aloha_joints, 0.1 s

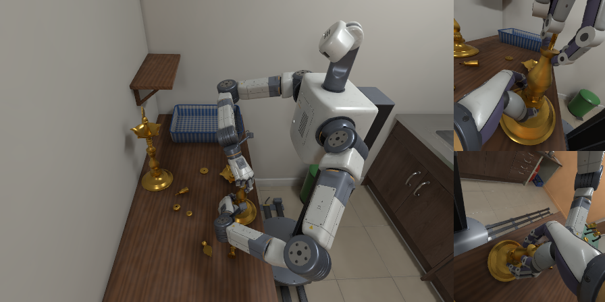R joints 76 15 -93 104 99 -57 -40, 341 101 970, -2 -2 -100, -53 85 0, 22, tips 15 24 123, 25 54 124, 7 68 126, -10 42 57, -22 41 52. L joints 44 52 -84 92 -42 50 132, 353 110 851, -62 -46 -64, -50 86 -12, 40, tips 14 -20 124, 23 -78 125, 6 -71 125, -10 -43 56, -22 -42 51. Torso joints 770. Base. Camera 476 770 1721, -6 -76 -64, -100 5 4
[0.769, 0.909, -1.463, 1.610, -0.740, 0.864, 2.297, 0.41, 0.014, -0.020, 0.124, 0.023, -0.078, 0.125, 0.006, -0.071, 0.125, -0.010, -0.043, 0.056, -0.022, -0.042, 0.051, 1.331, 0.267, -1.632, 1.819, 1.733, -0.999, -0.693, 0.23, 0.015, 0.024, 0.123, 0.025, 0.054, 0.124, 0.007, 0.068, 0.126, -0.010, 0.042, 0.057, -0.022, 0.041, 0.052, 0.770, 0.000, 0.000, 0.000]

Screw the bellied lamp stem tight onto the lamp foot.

[0.778, 0.908, -1.472, 1.615, -0.752, 0.857, 2.317, 0.26, 0.020, -0.051, 0.115, 0.022, -0.062, 0.121, 0.005, -0.056, 0.120, -0.010, -0.043, 0.056, -0.022, -0.042, 0.051, 1.333, 0.269, -1.630, 1.820, 1.733, -0.998, -0.693, 0.45, 0.015, 0.021, 0.124, 0.023, 0.079, 0.123, 0.006, 0.077, 0.124, -0.010, 0.041, 0.063, -0.021, 0.040, 0.057, 0.770, 0.000, 0.000, 0.000]
